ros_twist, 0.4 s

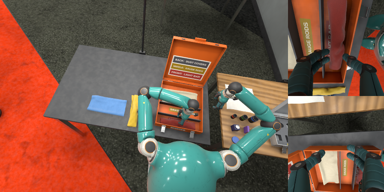R 488 -213 178, 8 -1 -100, -100 2 -8, 55, tips 0 -37 145, 12 36 147, -12 36 146. L 345 24 103, -5 7 -100, -100 2 5, 32, tips 0 26 145, 12 -24 147, -12 -24 147. Base. Camera -45 277 1124, 46 3 -89, 15 -99 5

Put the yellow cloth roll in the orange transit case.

right_twist: {linear: {x: 0.000, y: 0.000, z: 0.000}, angular: {x: 0.00, y: 0.00, z: 0.00}}
right_gripper: {position: 0.056}
right_thumb: {thumb_x: 0.000, thumb_y: 0.000, thumb_z: 0.000}
right_index: {index_x: 0.000, index_y: 0.000, index_z: 0.000}
right_middle: {middle_x: 0.000, middle_y: 0.000, middle_z: 0.000}
left_twist: {linear: {x: 0.011, y: 0.056, z: 0.012}, angular: {x: -0.03, y: -0.02, z: 0.22}}
left_gripper: {position: 0.050}
left_thumb: {thumb_x: 0.000, thumb_y: 0.028, thumb_z: 0.000}
left_index: {index_x: 0.000, index_y: -0.027, index_z: 0.000}
left_middle: {middle_x: 0.000, middle_y: -0.030, middle_z: 0.000}
cmd_vel: {linear: {x: 0.000, y: 0.000}, angular: {z: 0.000}}
